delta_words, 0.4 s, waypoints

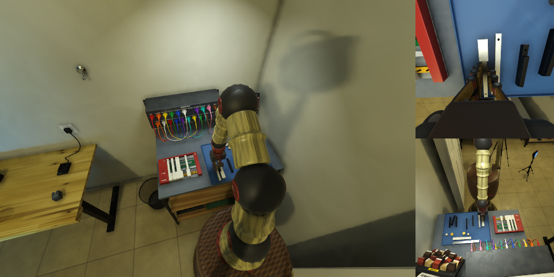R 62 929 526, 0 100 0, 97 0 25, 11. Base. Camera 963, 0 76 64, 100 0 0

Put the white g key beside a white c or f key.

R left 16 up 34 ccw 16 close 4 B500500500
